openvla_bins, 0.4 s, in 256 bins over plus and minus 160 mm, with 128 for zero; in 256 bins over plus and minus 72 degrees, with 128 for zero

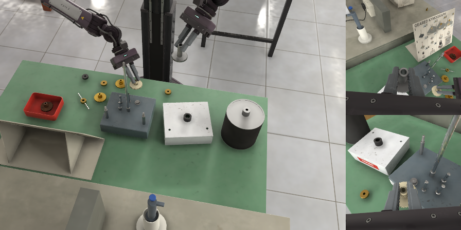R -159 -150 1506, 44 89 16, -80 46 -38, 13. L 27 -232 1194, -58 79 18, -69 -60 41, 17. Base. Camera 2025, 4 -60 -80

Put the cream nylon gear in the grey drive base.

109 152 97 128 139 142 0 128 128 128 128 128 128 0 128 128 128
